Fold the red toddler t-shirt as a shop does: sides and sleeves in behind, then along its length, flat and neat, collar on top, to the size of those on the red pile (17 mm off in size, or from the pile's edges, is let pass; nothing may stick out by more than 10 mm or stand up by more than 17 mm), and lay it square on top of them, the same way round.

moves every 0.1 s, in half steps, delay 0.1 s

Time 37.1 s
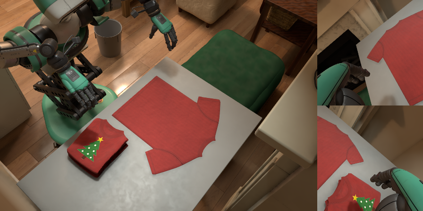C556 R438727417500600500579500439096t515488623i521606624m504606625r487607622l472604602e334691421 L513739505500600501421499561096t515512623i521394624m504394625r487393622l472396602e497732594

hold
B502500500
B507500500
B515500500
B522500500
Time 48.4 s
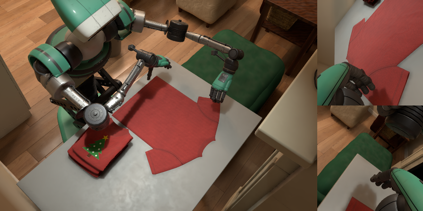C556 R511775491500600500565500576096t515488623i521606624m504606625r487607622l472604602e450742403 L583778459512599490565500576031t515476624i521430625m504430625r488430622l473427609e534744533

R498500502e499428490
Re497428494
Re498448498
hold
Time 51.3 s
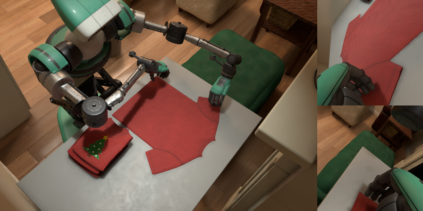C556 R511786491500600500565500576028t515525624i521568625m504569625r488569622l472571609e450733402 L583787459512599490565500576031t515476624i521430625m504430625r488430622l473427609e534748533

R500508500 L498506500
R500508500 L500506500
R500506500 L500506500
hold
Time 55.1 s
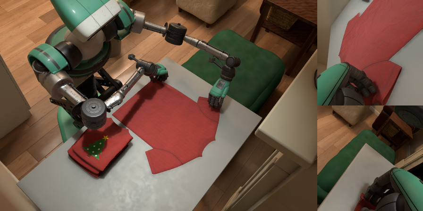C556 R510790490500600500565500576009t514535624i521558625m504559625r488559622l472561609e449735401 L582789457512599489565500576013t515467625i521439625m504439625r488440622l472438609e533749532

R498506496t501505500i500495500m500495500r500495500l500495500 L498508496t500495500i500505500m500505500r500505500l500505500
R498506496t501505500i500495500m500495500r500494500l500495500 Lt500495500i500506500m500505500r500505500l500505500
R498506496t501506500i500494500m500495500r500494500l500495500 L500508498t500494500i500506500m500505500r500505500l500505500
R500506496t501506500i500494500m500495500r500494500l500495500 L500508498t500494500i500506500m500505500r500505500l500505500
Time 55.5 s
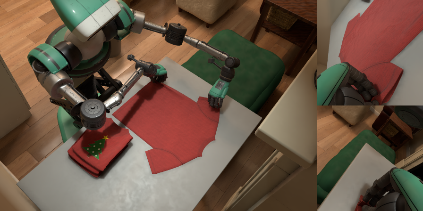C556 R509790490500600500565500576001t514538625i521554626m504554626r487552622l472554609e448735400 L581789456512599489565500576001t514462625i521445626m504445625r488446622l472444609e533749532

R500506496t501507499i500493498m500494499r500494500l501495500 L500508498t501494500i500507499m500505500r500506500l500505500
R500508496t501504499i500493498m500493499l501495500 Lt501493499i500505499m500505500r500506500l500505500
Rt501512496i499493498m500496498 Lt501492499i500502499m500506500l501505500
Rt503527490i498486495m501493496 Lt501495498i500504499m500502499
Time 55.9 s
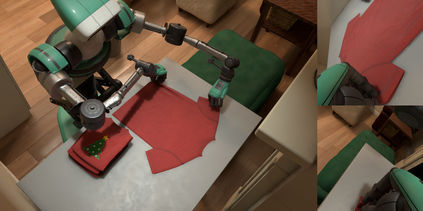C556 R509789490500600500564500576000t514536626i521551626m504552627r487547622l473549609e448735400 L581789456512599489565500576000t515461626i521447626m504448627r488452622l472449609e533749532

R500508496t505539481i497479490m501490494 Lt502481493i499512496m500505497
Rt506542478i498477489m501488493 Lt504468485i498519492m501508494
R500506498 L502506502t505460479i497523489m501511494
hold
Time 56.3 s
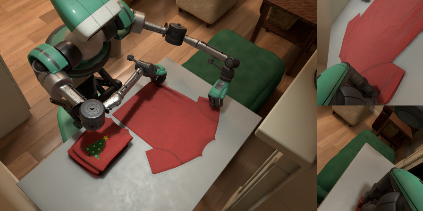C556 R509790489500600500565500576000t514540625i522552626m502550625r487547622l473549609e448735400 L581789456512599490565500576000t514458625i522449626m504448626r488453622l473451609e533749532

Rm502491495 L502508502
R500506500
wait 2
R500502500 L500496500
R500498500 L500486500502500500500
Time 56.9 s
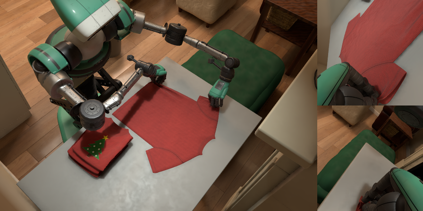C556 R509790489500600500565500576000t514540625i522552626m502549624r487547622l473549609e448735400 L581789456512599490565500576000t514457625i522449626m504448626r488453622l473451609e533749532

R500494500 L500476498
R500490498 L498470498
R498490498 L494468497
R498490498 L493468495
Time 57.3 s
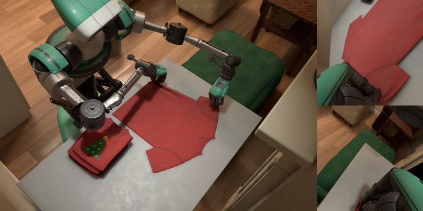C556 R509788489500600500565500576000t514540625i522552626m502549624r487547622l473549609e448735400 L581784456512599490565500576000t514456625i522449626m503447626r488453622l473451609e534747532

R496490498 L493470491
R496488498 L491470487
R496488496 L486468485
R497488494 L484466484500500498500
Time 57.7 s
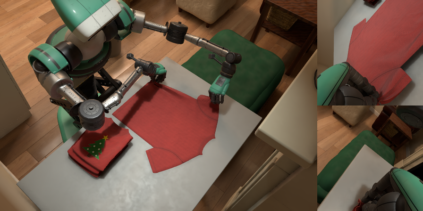C556 R508786489500600500565500576000t514540625i522552626m502549624r487547622l473549609e447734399 L579778453512599490565499576000t514456625i522449626m503447626r488453622l473451609e534745531

R495488492502500500500 L484466482502500498500
R493488493504500498500 L482468478504500496500
R491490491506500495500 L477470472506500495500
R491490491507500493500 L473470469505500493500
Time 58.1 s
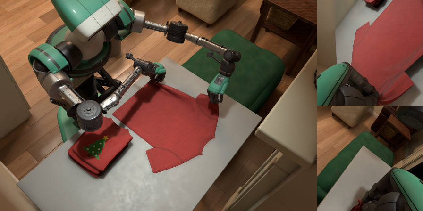C556 R507783487502600503565497576000t514540625i522552626m502549624r487547622l473549609e445734397 L575770448515599493564495576000t514456625i522449626m503447626r488453622l473451609e534743529

R491490489509500493500 L468470465507500493500
R489490489509500493500 L466472463509500491500
R487492487511500491500 L463478458511500491500
R486494485513500489500 L463484456513500489500e495478468
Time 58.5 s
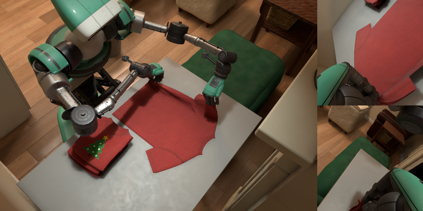C556 R505782485507599509564489576000t514540625i522552626m502549624r487547622l473549609e439736392 L569766442521598499564487576000t514456625i522449626m503447626r488453622l473451609e534740524

R488496483515500488500 L459486452513502489500
R488498485513500491500 L461490456513502489500
R491498491509500493500 L475496471507500493500
L491498489
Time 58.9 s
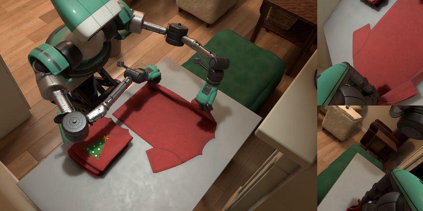C556 R503781482514597518563477574000t514540625i522552626m502549624r487547622l473549609e432739388 L562764433528596507563476574000t514455624i522449626m503447627r488453622l473451609e532736516

hold
L500500504500500500500
hold
hold
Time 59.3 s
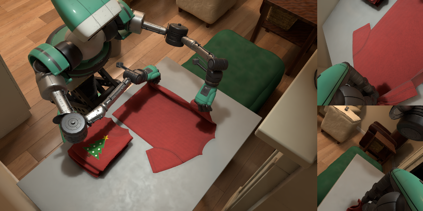C556 R503781483514597518563477574000t514540625i522552626m502549624r487547622l473549609e432740387 L562764433528596507563476574000t514455624i522449626m503447627r488453622l473451609e532736517

hold
L500500500
hold
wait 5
R493498495505500493500 L484496482505500493500
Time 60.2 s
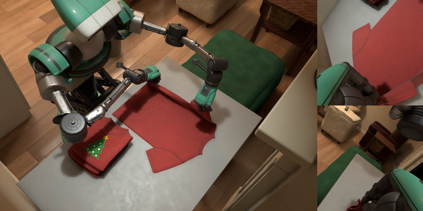C556 R503781482514597518563477574000t514540625i522552626m502549624r487547622l473549609e432739387 L562764433528596507563476574000t514455624i522449626m503447627r488453622l473451609e532736517

R489496489511500489500 L468496463511500489500
R484498486515500486500e458514480 L457500452513500487500
R486502483515500488500 L459508454513500487500
R488506485513500489500 L461518458513500489500
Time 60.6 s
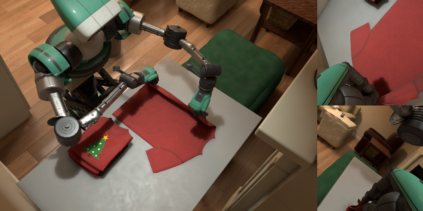C556 R501781480522594526560466572000t514540625i522552626m502549624r487547622l473549609e424742384 L555764425536592515560465572000t513455624i522450626m503447627r488453622l473451609e529734508

R489506487513502491500 L465522459513500489500
R489508489511500491500 L468526463511500491500
R489508491509500493500 L470528467509502491500
R493510491507500493500 L475530473507500493500
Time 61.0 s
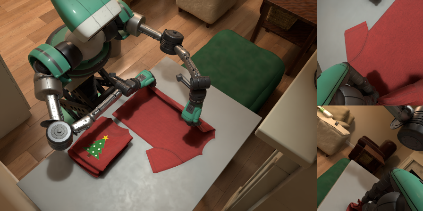C556 R499782478528590533558456569000t514540625i522552626m502549624r487547622l473549609e417746382 L549769418542588522558455568000t513455624i522449626m503447627r488453622l473451609e524734500

R493510493507500493500 L479530476505500493500
R493510495506500495500 L482530478504500496500
R495510494504500498500 L484530482504502496500
R496510496504500498500 L486530485e491504489
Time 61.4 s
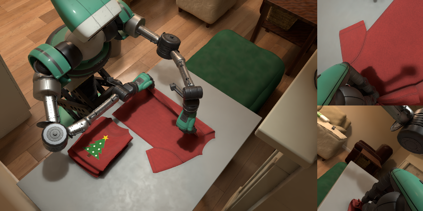C556 R498784477531587537557451567000t514540625i522552626m502549624r487547622l473549609e413748381 L545775413545586525556451566000t513455624i522449626m503446627r488453622l473451609e521736495

R498510496 L489530489
R498508498 L491528491
R498508498 L491528493
R498508498 L495528494500500498500
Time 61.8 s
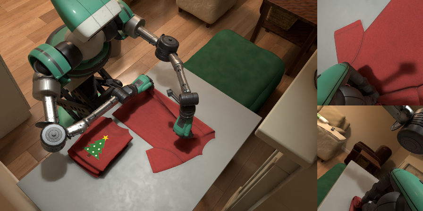C556 R498786476532587538556450566000t514540625i522552626m502549624r487547622l473549609e412749381 L543782411546585525556450566000t513455624i522449626m503446627r488453622l473451609e520737493

R498508498 L496526496
R498508498 L498524498
R500508500 L498522500
L500514500
